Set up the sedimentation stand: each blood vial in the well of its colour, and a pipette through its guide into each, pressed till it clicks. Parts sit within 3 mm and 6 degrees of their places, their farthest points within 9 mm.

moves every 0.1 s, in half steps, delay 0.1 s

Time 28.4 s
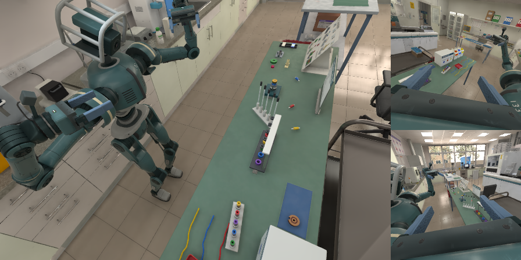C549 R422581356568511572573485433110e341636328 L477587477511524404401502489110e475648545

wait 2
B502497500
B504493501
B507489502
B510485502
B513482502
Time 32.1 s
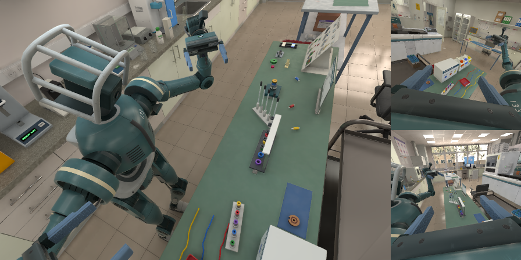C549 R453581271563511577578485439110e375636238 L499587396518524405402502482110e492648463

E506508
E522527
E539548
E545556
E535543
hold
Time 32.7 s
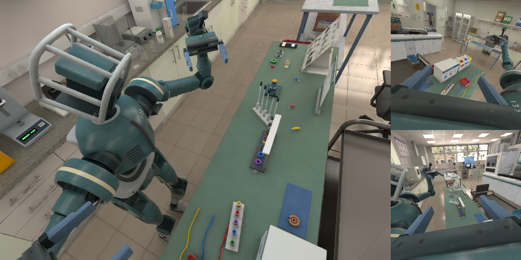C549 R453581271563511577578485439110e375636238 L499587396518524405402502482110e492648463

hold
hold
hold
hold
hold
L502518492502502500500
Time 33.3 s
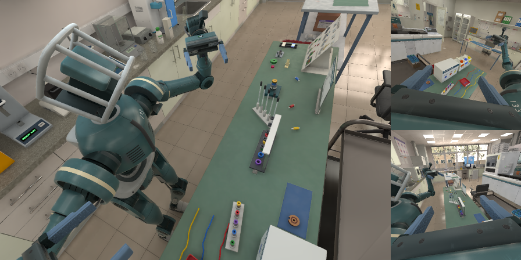C549 R453581271563511577578485439110e375636238 L499587396518524405402502482110e492648463

L504538482504506500500
L508560470504510500500
L510578460506512502500
L510590456508512502500
L511594454510512500500e484566474
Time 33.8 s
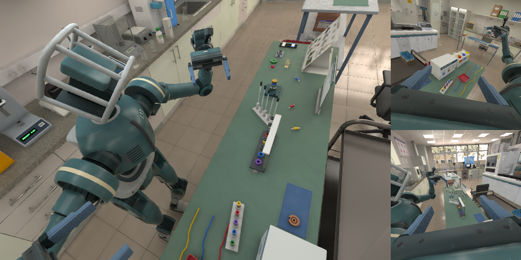C549 R453581271563511577578485439110e375636238 L501599390512527405401502489110e490657461

L511594454510512500500e482564472
L511596454510510502500e476558478
L511596454508508502500e472554482
L511594454508506502460e472550484
L514594456510504502460e472544484
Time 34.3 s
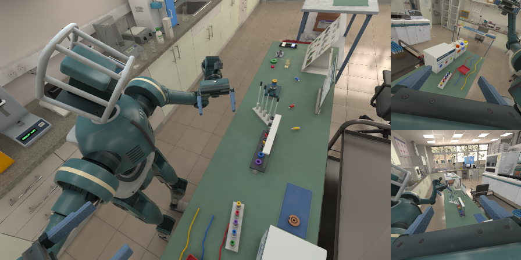C549 R453581271563511577578485439110e375636238 L505628376501536407400502499110e484674455

L516594456510502500460e472542484
L515594454508500500460
L513594454508498502460
L514594456510496502460
L516594456510494500460
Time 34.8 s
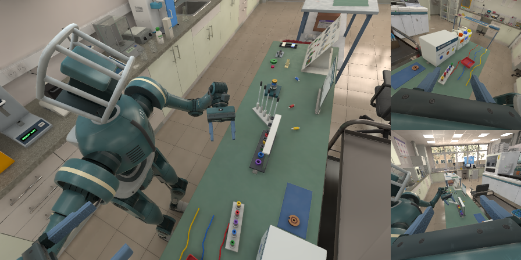C549 R453581271563511577578485439110e375636238 L509654363500543410400500500068e476686450

L517592454508494500464
L517592454508492500500e474530474
L518594456510490500500e474528472
L515594454510490502500e476524472
L515594454508492502500e480522472
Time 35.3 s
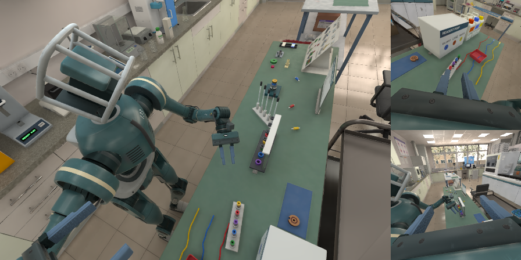C549 R453581271563511577578485439110e375636238 L513677352505550414400500494028e469693445

L516594456508492500500e482522470
L518592456508490500500e484520466
L515590454508490500500e486516464
L514580458508492500500e490512464
L512564464506494500500e494508466
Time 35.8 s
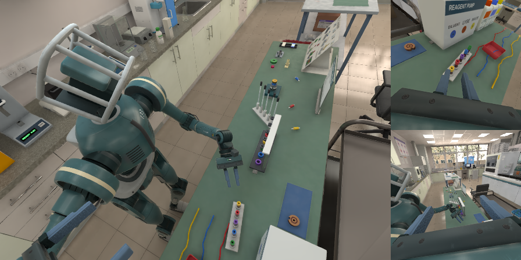C549 R453581271563511577578485439110e375636238 L518705338512558419401500486027e464699436

L508542472
L506522482
L502508492
hold
L500500500
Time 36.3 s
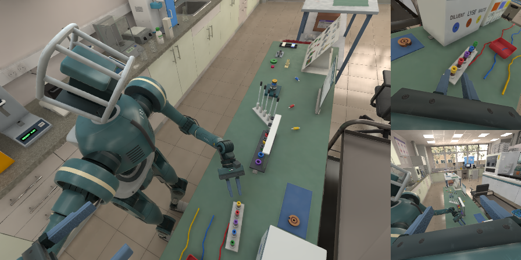C549 R453581271563511577578485439110e375636238 L519713333513559420401500484027e463700431

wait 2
L508514488502500502500
L514528474504500502500
L514530466
L508526466
L504520474
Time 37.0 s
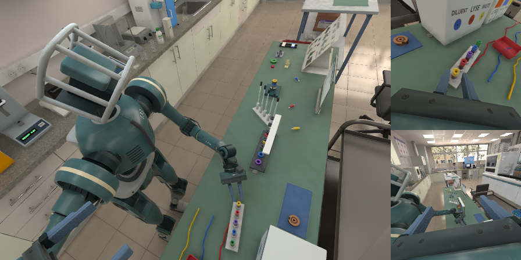C549 R453581271563511577578485439110e375636238 L522718328513561421401499484027e465700426

L502514484
hold
hold
L502500500500498500483
hold
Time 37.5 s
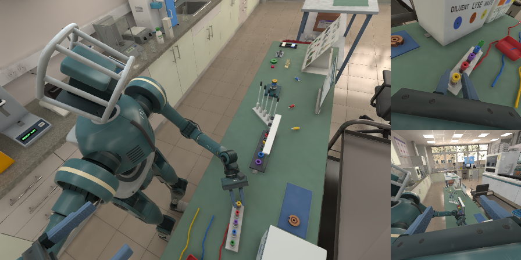C549 R453581271563511577578485439110e375636238 L522721324513561421401500484027e465700423

L500500500
hold
hold
hold
L500500500500500500495
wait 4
L500482500
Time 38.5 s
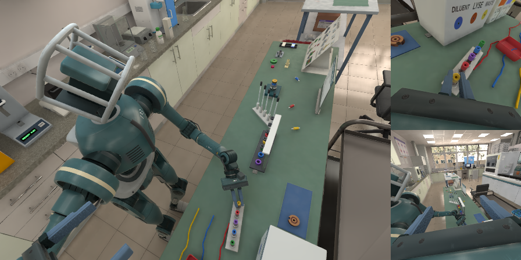C549 R453581271563511577578485439110e375636238 L522721324514561422402500483015e465700423

L500460502
L504436510500498500500
L510424522500494500500e516490506
L525442552500486500500e504496524
L539472584500478500500e493502548
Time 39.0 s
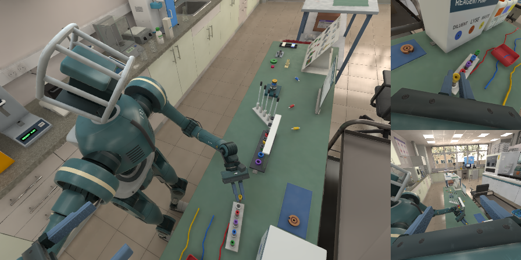C549 R453581271563511577578485439110e375636238 L524706328516561422402500479015e468698424

L545494601500472500500e483504560
L547500603500472500500e479504560
L547504603500472500500
L547504603500472500500
L545504603500470500500
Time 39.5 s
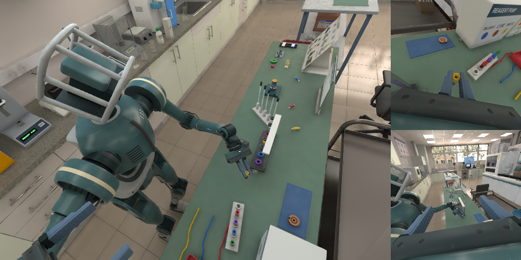C549 R453581271563511577578485439110e375637238 L536705355535561429411500455015e464699439

L545504603502470500500
L545504605502472500500e478496538
L547504605500472500500
L547506605500470500500
L545504605502470498500
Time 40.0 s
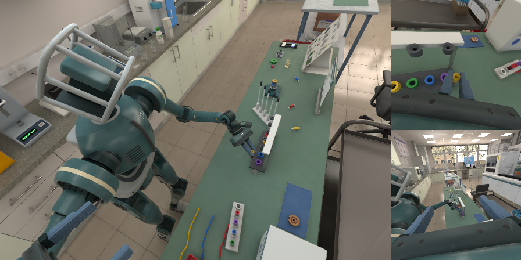C549 R453581271563511577578485439110e375636238 L548706384553561441426500433015e458697451

L545504605502472498500
L545504605500472500500
L549508595500472500500
L555514581502474500500
L559520551502482500500
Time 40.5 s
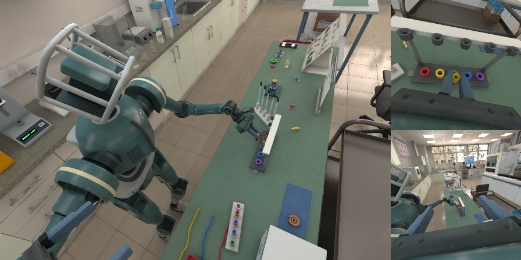C549 R453581271563511577578485439110e375636238 L561707411567561457446500416015e455695459

L556524521500490500500e530500472
L542522500500494500500e526502470
L526514492
L512506494
hold
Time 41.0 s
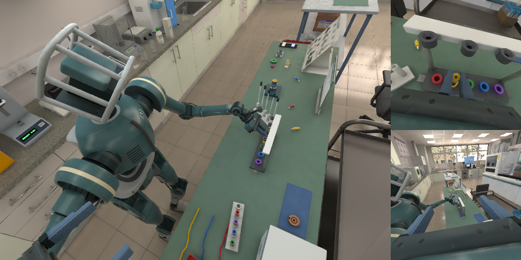C549 R453581271563511577578485439110e375636238 L572712415570561463452501412015e462694454

hold
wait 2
L502506496
L506512494
L508514492498500500500
L508514494
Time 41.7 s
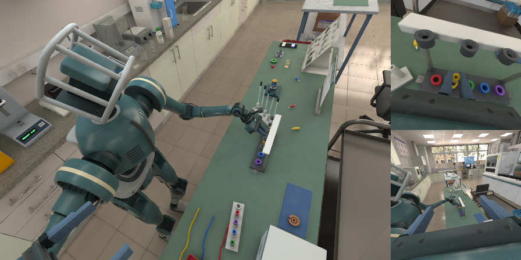C549 R453581271563511577578485439110e375636238 L573713414570561462452501412015e463694453

L504514496
L502516498
L500516500
L500516500
L500516500
